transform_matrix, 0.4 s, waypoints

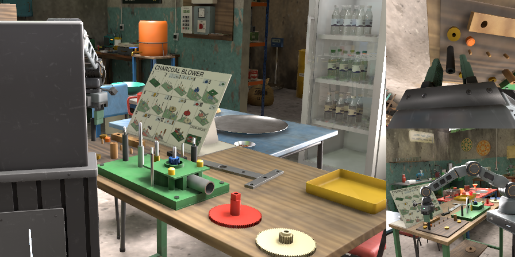R 625 -139 87, -1 0 -100, -64 -77 0, 38. Base. Camera -1087 -109 474, 95 -22 -24, -22 -97 1
matrix: 0.768 -0.640 -0.011 0.625 -0.640 -0.768 0.004 -0.139 -0.011 0.005 -1.000 0.087; gripper: 0.038
base: 0.000 0.000 0.000

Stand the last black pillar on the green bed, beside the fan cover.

matrix: 0.768 -0.640 -0.010 0.624 -0.640 -0.768 0.004 -0.139 -0.010 0.003 -1.000 0.082; gripper: 0.033
